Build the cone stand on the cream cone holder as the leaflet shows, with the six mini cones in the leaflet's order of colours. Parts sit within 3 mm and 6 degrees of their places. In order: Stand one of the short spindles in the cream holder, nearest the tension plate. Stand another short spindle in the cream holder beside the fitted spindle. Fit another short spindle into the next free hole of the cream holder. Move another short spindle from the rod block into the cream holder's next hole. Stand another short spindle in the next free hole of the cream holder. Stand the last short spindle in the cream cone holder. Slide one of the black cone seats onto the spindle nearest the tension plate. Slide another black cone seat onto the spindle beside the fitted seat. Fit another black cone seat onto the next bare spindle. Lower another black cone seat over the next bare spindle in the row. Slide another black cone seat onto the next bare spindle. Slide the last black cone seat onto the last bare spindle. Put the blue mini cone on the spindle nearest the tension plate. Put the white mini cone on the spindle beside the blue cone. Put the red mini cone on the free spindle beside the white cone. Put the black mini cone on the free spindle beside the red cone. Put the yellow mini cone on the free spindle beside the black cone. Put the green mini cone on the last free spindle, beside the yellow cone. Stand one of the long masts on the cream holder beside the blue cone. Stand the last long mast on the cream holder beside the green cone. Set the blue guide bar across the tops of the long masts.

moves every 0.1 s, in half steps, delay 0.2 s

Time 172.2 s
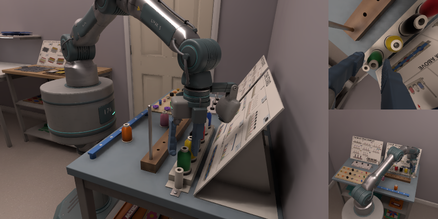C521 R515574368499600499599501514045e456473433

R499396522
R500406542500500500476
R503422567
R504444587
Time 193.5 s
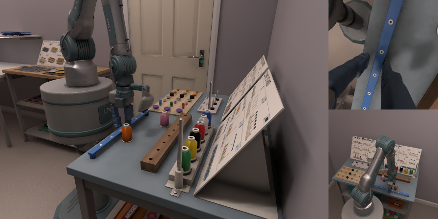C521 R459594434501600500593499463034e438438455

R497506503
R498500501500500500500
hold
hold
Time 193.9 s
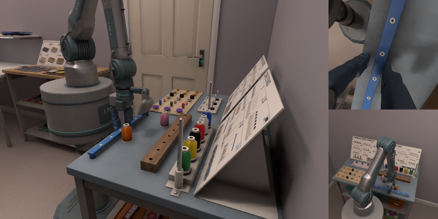C521 R458596434500600499593500463034e440440453

R499498503
R499498503500500500475
hold
hold
hold
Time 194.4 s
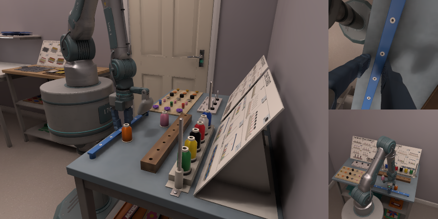C521 R458596434500600499593500463022e440440453

hold
hold
R499482503
R499460503
R499430503
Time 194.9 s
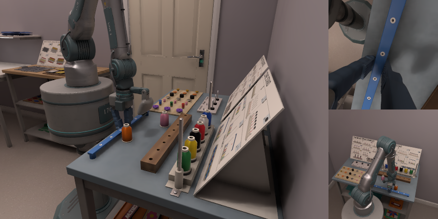C521 R458596434500600499593500463020e440440453

R499408503
R499394503
R499390503
R501390502
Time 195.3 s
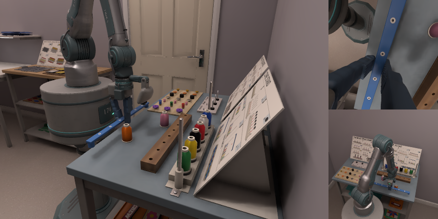C521 R458583434500600499593499463020e431431462

R506392498
R519396493
R535402486
R559420474
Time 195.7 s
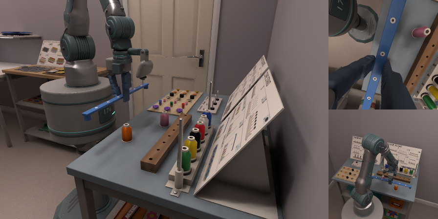C521 R459559434500600499593499463020e415422477

R578442462
R590468455
R594486456
R596494455
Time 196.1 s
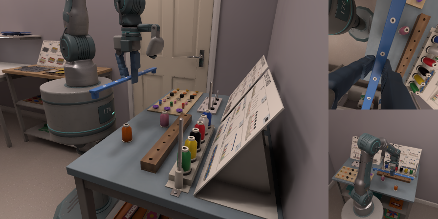C521 R470542428499600499593500463020e414421480

R596496455
R594498456
R594498456
R597498457
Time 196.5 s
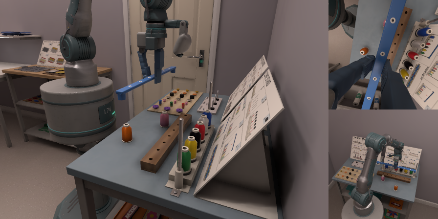C521 R491540418499600500593501463020e429428470

R597498457
R594498456
R585500459
R559510474
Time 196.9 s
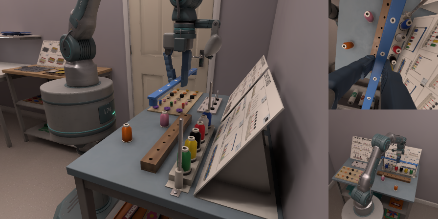C521 R513540408499600500593501463020e443439461

R530518488
R509510496
R501502502
hold
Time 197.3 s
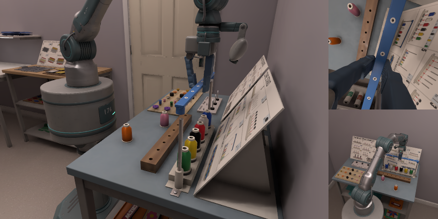C521 R526542401499600499593501463020e453449455

hold
R498500501
R498504501
R497508503
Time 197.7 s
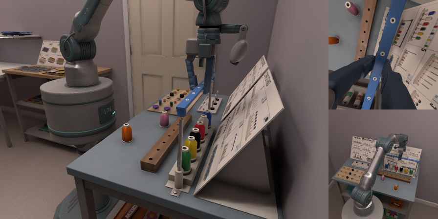C521 R527543401500600499593500463020e454449455

R497510503
R499514503
R499518503
R497514503
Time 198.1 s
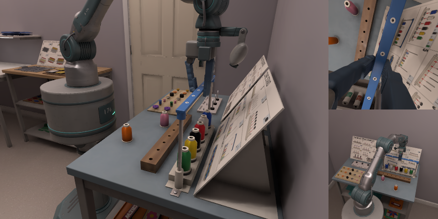C521 R527545401500600499593500463020e454450455

R497508503
hold
hold
hold
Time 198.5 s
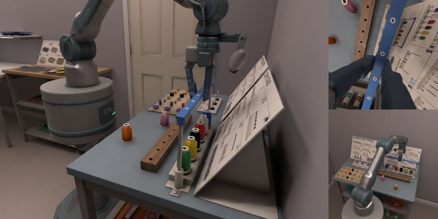C521 R527549401500600499593500463020e455451454

R499500503500500500510
hold
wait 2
R499496503
hold
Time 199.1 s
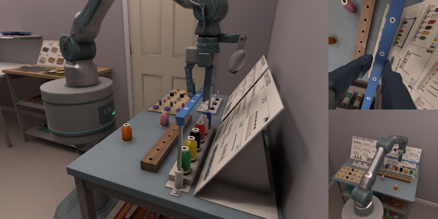C521 R527549401500600499593500463031e455451454

R499488503
R501476502
R501454502
R499428503
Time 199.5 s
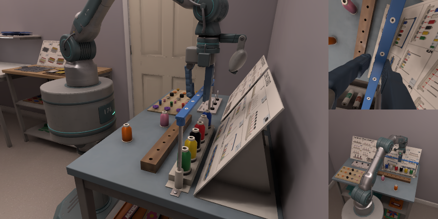C521 R527549401500600499593500463030e455451454

R480418510500500500540
R452426521500500500540
R426448532500500500540
R415468536500500500538
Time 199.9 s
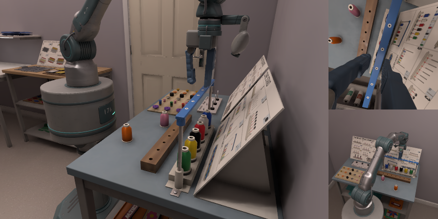C521 R526536401500600499593500463032e451447457

R425484532
R447492523
R471496514
R488498507
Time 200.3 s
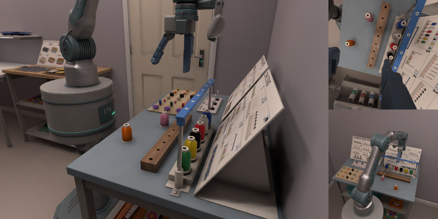C521 R509528408500600499593499463090e438434464

hold
hold
hold
hold
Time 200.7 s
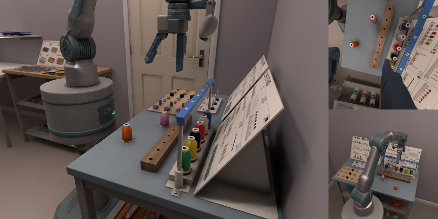C521 R506528409500600499593500463090e435432466

hold
hold
hold
hold
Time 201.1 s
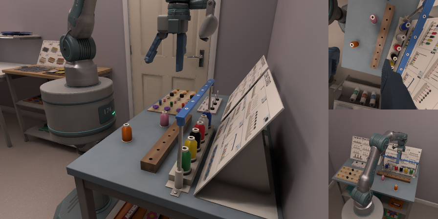C521 R506528409500600499593500463090e435432466

hold
hold
hold
hold
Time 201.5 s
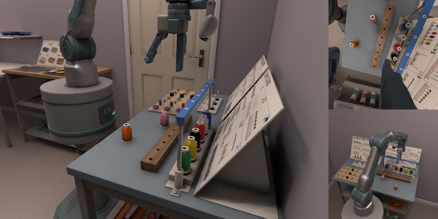C521 R506528409500600499593500463090e435432466

done
